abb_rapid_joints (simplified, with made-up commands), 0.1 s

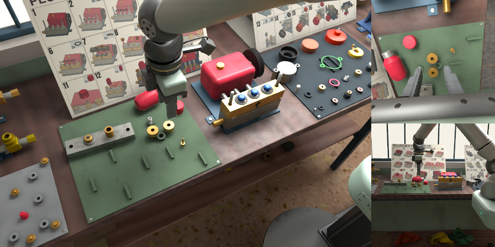R joints 26 38 -29 94 21 53 -60, 421 -399 102, -1 0 -100, 4 100 0, 39. Torso joints 531. Camera 587 5 621, -28 -53 -80, -89 45 1
MoveAbsJ [25.9,38.4,-28.7,94.1,21.5,53.4,-59.9], v10, fine, tool0;
g_MoveTo 39.1;
Set_torso [530.6];

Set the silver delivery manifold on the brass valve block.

MoveAbsJ [25.0,44.3,-29.2,83.7,23.5,58.1,-56.6], v500, fine, tool0;
